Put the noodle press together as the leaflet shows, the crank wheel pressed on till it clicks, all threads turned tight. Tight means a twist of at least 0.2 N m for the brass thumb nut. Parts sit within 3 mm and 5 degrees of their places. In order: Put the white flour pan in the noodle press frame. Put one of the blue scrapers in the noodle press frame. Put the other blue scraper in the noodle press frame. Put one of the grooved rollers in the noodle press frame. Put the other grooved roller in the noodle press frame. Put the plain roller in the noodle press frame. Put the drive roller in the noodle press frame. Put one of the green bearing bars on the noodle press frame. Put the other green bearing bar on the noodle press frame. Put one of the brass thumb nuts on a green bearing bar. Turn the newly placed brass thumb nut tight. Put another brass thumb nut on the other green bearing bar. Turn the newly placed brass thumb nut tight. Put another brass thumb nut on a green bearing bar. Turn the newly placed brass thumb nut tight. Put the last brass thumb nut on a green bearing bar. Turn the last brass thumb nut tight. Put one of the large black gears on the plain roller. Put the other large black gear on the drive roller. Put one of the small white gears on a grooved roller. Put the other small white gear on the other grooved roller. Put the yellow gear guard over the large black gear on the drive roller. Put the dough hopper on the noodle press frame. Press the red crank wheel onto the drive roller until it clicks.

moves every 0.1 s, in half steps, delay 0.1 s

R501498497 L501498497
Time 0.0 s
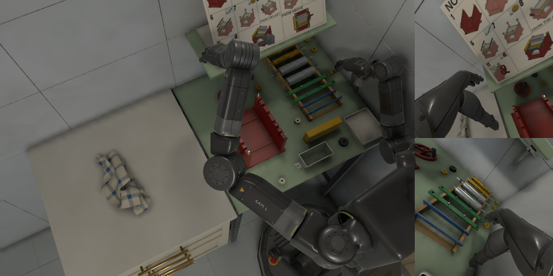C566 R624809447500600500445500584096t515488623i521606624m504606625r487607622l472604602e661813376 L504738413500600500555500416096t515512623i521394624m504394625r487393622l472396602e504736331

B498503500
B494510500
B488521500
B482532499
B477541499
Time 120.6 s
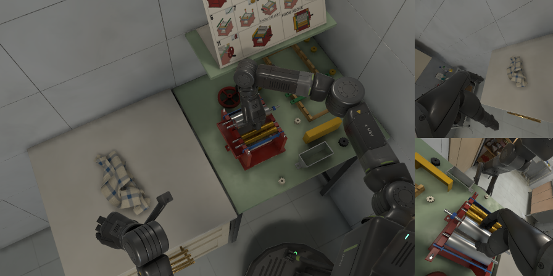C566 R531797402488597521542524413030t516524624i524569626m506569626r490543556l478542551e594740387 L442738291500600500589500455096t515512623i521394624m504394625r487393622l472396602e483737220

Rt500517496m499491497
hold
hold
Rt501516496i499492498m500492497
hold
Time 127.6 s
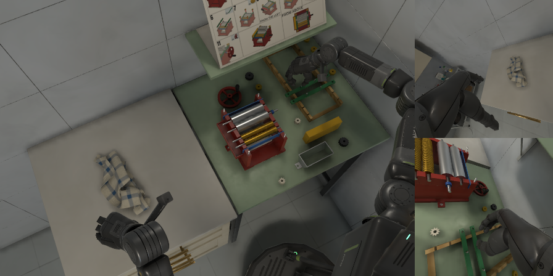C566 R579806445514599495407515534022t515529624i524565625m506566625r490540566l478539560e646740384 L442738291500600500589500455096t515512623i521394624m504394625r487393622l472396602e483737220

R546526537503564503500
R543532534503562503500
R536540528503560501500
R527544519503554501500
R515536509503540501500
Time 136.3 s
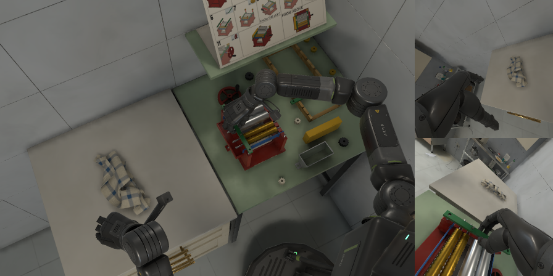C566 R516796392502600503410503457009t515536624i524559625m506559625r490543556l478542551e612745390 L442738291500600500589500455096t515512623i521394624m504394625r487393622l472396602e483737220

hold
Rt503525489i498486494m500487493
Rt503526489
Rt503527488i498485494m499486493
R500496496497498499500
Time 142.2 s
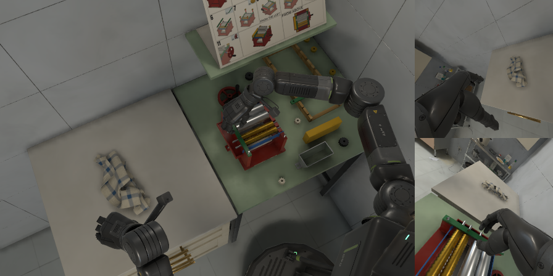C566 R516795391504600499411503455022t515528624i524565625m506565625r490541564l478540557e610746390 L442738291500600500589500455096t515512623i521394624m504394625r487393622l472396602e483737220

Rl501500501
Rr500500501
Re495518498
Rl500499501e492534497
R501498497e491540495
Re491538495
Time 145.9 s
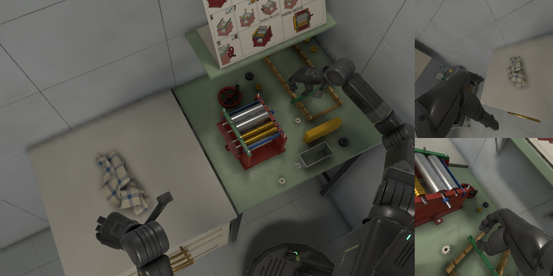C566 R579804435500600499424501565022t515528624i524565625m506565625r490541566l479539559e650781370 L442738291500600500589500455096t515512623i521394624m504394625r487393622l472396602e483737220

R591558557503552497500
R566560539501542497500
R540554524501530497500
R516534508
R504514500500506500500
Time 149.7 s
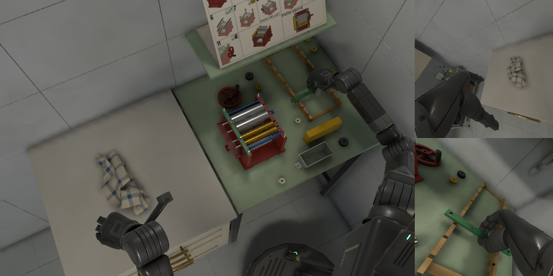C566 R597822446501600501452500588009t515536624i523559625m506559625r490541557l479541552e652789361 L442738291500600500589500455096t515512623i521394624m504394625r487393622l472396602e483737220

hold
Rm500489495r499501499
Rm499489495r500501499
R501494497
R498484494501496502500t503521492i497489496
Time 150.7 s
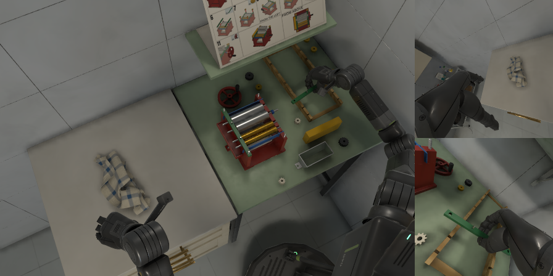C566 R593815443500600501440499580009t515536624i524559625m507559625r490543556l478541551e653787363 L442738291500600500589500455096t515512623i521394624m504394625r487393622l472396602e483737220

R447440455501452502500
R437444448501446502500
R430448442500442500500
R427456440498438501500
R424464437499434503500
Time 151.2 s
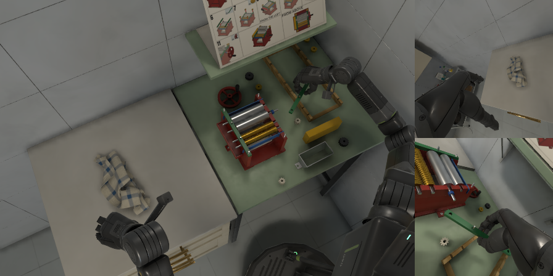C566 R579802432500600502412499547009t515536624i524559625m507559625r490543556l478542551e652781368 L442738291500600500589500455096t515512623i521394624m504394625r487393622l472396602e483737220

R426472438499434503500
R426474438501436502500
R430472441501438502500
R436474445499444503500
R442476450499450503500
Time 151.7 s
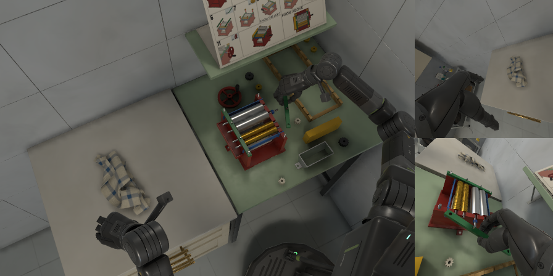C566 R561796417498600501400498494009t515536624i524559625m507559625r490543556l478541551e645773377 L442738291500600500589500455096t515512623i521394624m504394625r487393622l472396602e483737220

R450482458499456503500
R460488467501462502500
R472496475501470502500
R481500480500476500500
R490502487498482501500
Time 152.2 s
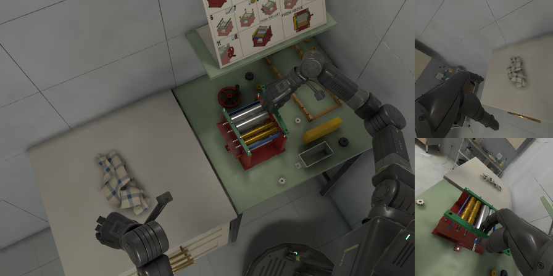C566 R550794409497600500408497461009t515536624i524559625m507559625r490543556l478542551e634771381 L442738291500600500589500455096t515512623i521394624m504394625r487393622l472396602e483737220

R494502492498488501500
Rt502520492i498490496m499490495
hold
hold
Rt503523491i498488496m499489495
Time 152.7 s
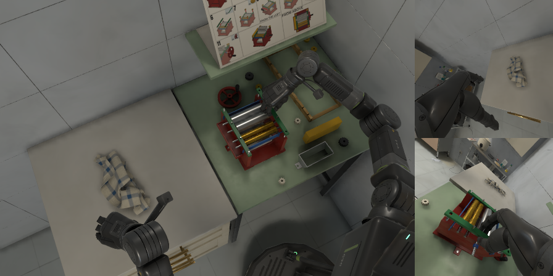C566 R549794408497600499411497455009t515536624i523559625m506559625r490543556l478541551e631771382 L442738291500600500589500455096t515512623i521394624m504394625r487393622l472396602e483737220

Rt503524490i498487495
Rm499488494
hold
hold
R501498497501498502500
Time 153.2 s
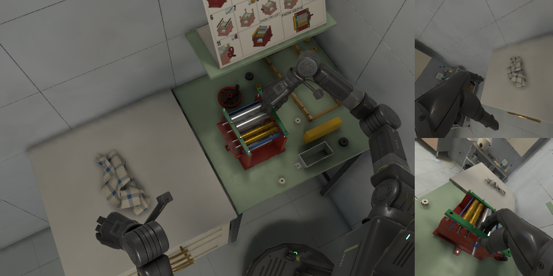C566 R549794408497600499411497455008t515536624i523559625m505559624r490543556l478541551e631771382 L442738291500600500589500455096t515512623i521394624m504394625r487393622l472396602e483737220

R500498496499496503500
R500504496
R500508496
R501512497
R501512497
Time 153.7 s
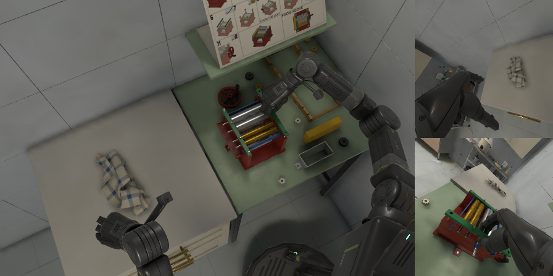C566 R549796408496600498412496453008t515536624i523559625m505559624r490543556l478541551e631773381 L442738291500600500589500455096t515512623i521394624m504394625r487393622l472396602e483737220

R501512497
R503512497
hold
R501500497
hold
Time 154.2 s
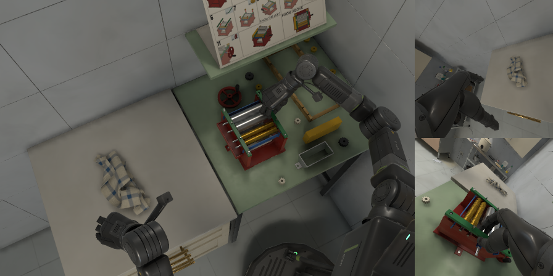C566 R549799408496600498412495453008t515536624i523559625m505559624r490543556l478541551e631774381 L442738291500600500589500455096t515512623i521394624m504394625r487393622l472396602e483737220

Rt502525490m500489495
R501498497
hold
hold
Rt501513496i499493498m500494498
Rt500500499i500499500m500499500
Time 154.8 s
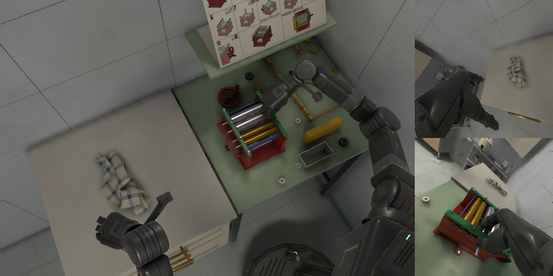C566 R549799408496600498412496453008t515536624i523559625m506559624r490543556l478541551e631774381 L442738291500600500589500455096t515512623i521394624m504394625r487393622l472396602e483737220

Rt500499500i500501500m500501500
Rt500499500i500502500m500502500
Rt500499500i500503500m500503500
Rt500499500i500503500m500504500
Rt500495500i500503500m500506501r500500503l500499501
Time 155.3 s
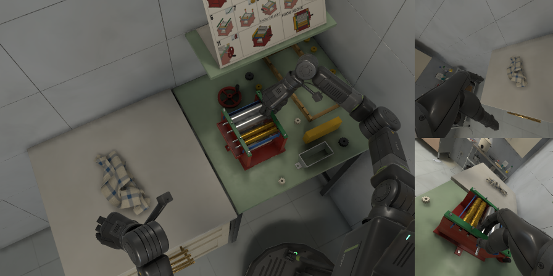C566 R549799408496600498412496453014t515533624i523562625m506561624r490543556l478541551e631774381 L442738291500600500589500455096t515512623i521394624m504394625r487393622l472396602e483737220

Rt500496500m500507501r500499504l501498505
Ri500502500m501507501r500497505l500499504
Rr500498505l500499503
Rm501504501r500499505l500500502
Rm500502501r500501503
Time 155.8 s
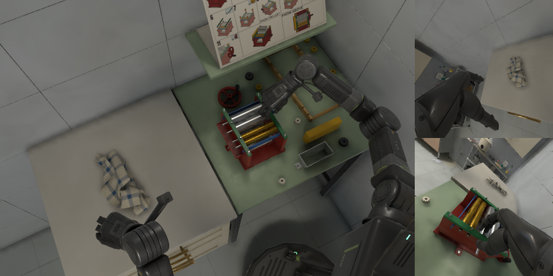C566 R549799408496600498412496453023t515529624i523565625m507569625r490540562l478540556e631774381 L442738291500600500589500455096t515512623i521394624m504394625r487393622l472396602e483737220

Rr500500502l501500502
Rm500501501r500500502
Rm500500501l500500502
hold
Rm500500501l500500501
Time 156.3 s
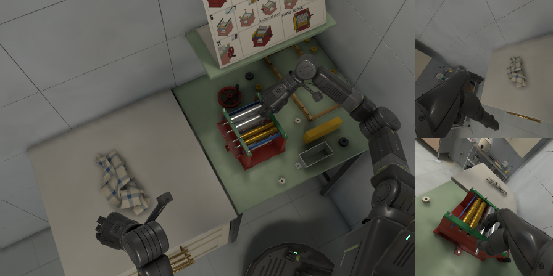C566 R549799408496600498412495453024t515528624i523565625m506569625r490540566l479539558e631773381 L442738291500600500589500455096t515512623i521394624m504394625r487393622l472396602e483737220

Rm500499501
R501482497
R504464500t500498500i500502500m500502501
R526466520503516501500t500494500i500505500m500504500
R555488544507536501500m500503499
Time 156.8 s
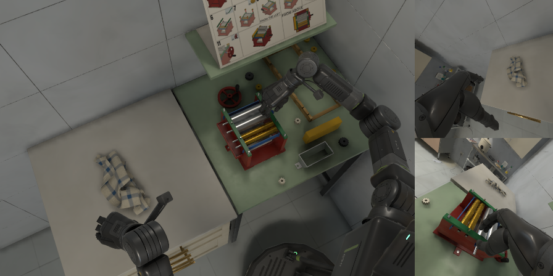C566 R549795408496600498411496454025t515527624i523566625m507569626r490540566l478539559e631772381 L442738291500600500589500455096t515512623i521394624m504394625r487393622l472396602e483737220

R582512567509552501500
R597524581512560502500
R600530588513564499500
R600532588513566499500
R599532591512566497500
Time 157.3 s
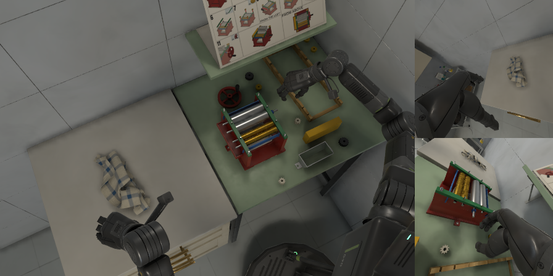C566 R570799427497600509400497499033t515523624i523570625m507571625r490540566l478539559e648772376 L442738291500600500589500455096t515512623i521394624m504394625r487393622l472396602e483737220

R601534590513566495500
R601536592512566493500
R601538592510566494500
R602538594510566492500
R602540594510566492500
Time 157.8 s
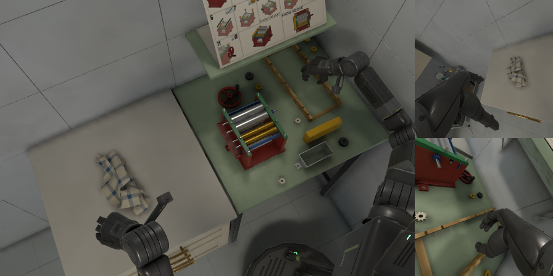C566 R598809453509598516417498556033t515523624i523570625m507571625r490540566l478539559e654778369 L442738291500600500589500455096t515512623i521394624m504394625r487393622l472396602e483737220

R599546591509564490500
R593552587508562488500
R573552567506552489500
R552548546506540493500
R526534521503522497500
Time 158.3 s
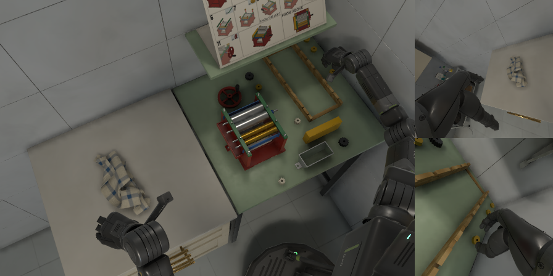C566 R618820471523596514449500586033t515523624i523570625m507571625r490540566l478539559e650777372 L442738291500600500589500455096t515512623i521394624m504394625r487393622l472396602e483737220

R509516507501510497500
hold
hold
hold
hold
R500506496
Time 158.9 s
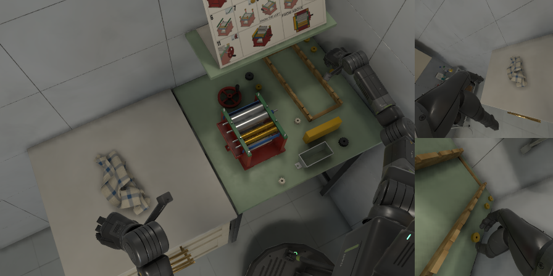C566 R620824473525596513456499590033t515523624i523570625m507571625r490540566l478539559e648777373 L442738291500600500589500455096t515512623i521394624m504394625r487393622l472396602e483737220

R502514495498500501500
R502518495
R504518498
R506518500
R506516500
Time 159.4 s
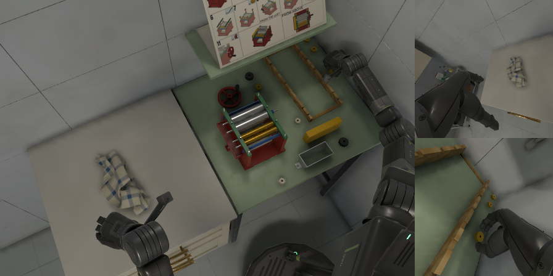C566 R620828473525596512456500590033t515523624i523570625m507571625r490540566l478539559e647778373 L442738291500600500589500455096t515512623i521394624m504394625r487393622l472396602e483737220

R504508498
R501502497
hold
Rt500503500i500497500m500497500
Rt500506500i500495500m500495500
Ri500495500m500495500
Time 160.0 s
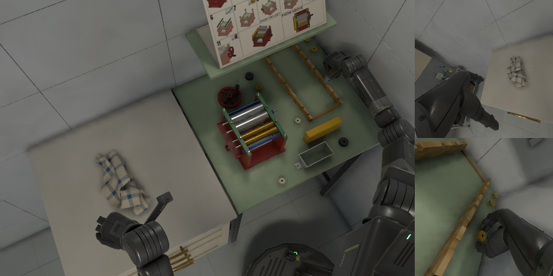C566 R621830473525596512456500590032t515523624i523570625m507571625r490540566l478539559e646779372 L442738291500600500589500455096t515512623i521394624m504394625r487393622l472396602e483737220

Rt500505500i500495500m500495500
Rt501505499i500497499m500497499r500500499
Rt502519494i499490497m499491496r500500497l501500498
R501496497t504531487i498485494m499486493
R501486497r500500497l501500497
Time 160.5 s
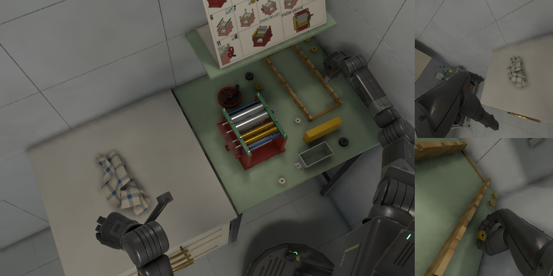C566 R621830473525596512456500590020t515529624i524564625m506565625r490540565l479539559e646779372 L442738291500600500589500455096t515512623i521394624m504394625r487393622l472396602e483737220

R501478497t503528489i498484495m500487495r500500497
R501480497r500500497l500500498
Rt502526490r500500497l500500498
Rt502523492i497487496m499489496r500500497l500501498
Rt502519494i498489497m499491497l500501498
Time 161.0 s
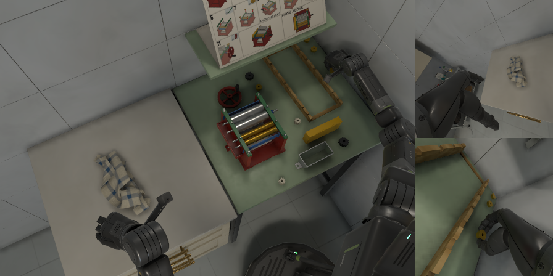C566 R621827473525596512456500590018t515531624i524564625m507564625r490540561l479540555e647778373 L442738291500600500589500455096t515512623i521394624m504394625r487393622l472396602e483737220

Rt502515495i498491497m499493497r500501497l500501498
Rt502513497i499492498m500494498l500501498
Rt502510497i499494498m500495498
Ri499493498r499501499l500501499
Rt501511497
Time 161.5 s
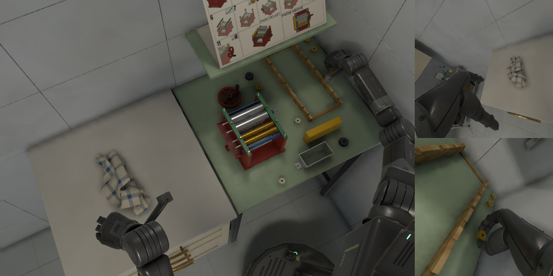C566 R621828473525596512456500590019t515530624i524564625m506564625r490541557l478541552e647778373 L442738291500600500589500455096t515512623i521394624m504394625r487393622l472396602e483737220

R494482492501496502500t501513496r500501499
R485458480501488502500t501516495i498491497m500494497r500502499
R470434460501478502500
R450418438499468503500t502518495i498489497m500492498
R434416419499464503500t502520494m500491498
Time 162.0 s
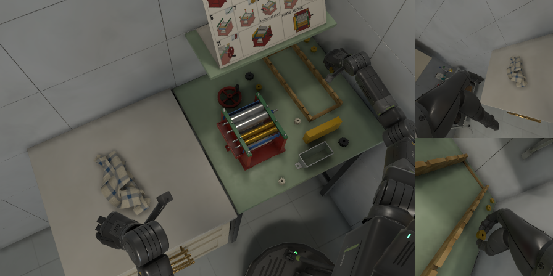C566 R618821470523596514449499586019t515530624i523564625m506564624r490543556l478542551e650778371 L442738291500600500589500455096t515512623i521394624m504394625r487393622l472396602e483737220

R424420411499462503500t502521493i499488496m499490497
R419430406498462501500t502519494i499489496m499491496
R417434405498462501500t502515495i499491497m500493497
R415442401498462501500t501513497i499492498m500494498
R413448400496462502500t501512497m500495498
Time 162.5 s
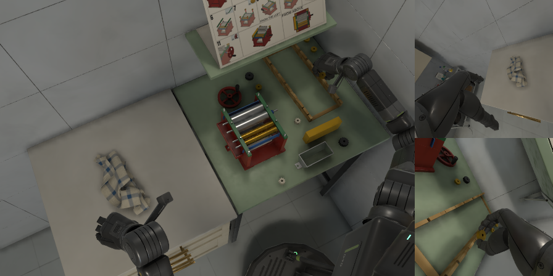C566 R600803449517596521425499566018t515530624i524564625m506564625r490543556l478542551e657778367 L442738291500600500589500455096t515512623i521394624m504394625r487393622l472396602e483737220

R409456397496460502500e500490506
R408462395499458503500t501511497i498494498m500496498e498486512
R408472395499458503500t501510497
R406478394496458502500t501508498i499495499m500497499
R405482392496458502500t501510498
